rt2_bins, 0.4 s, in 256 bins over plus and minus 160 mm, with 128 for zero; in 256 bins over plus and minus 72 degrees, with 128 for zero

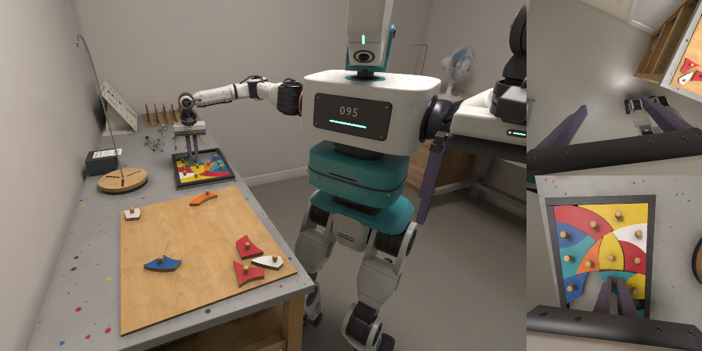R 125 -705 47, 0 0 -100, 75 -66 0, 13. L 409 318 310, 0 0 -100, 0 -100 0, 128. Base. Camera 850 295 573, -69 -57 -46, -63 78 -2

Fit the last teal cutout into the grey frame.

0 131 127 124 128 128 125 254 128 128 128 128 128 128 0 128 128 128
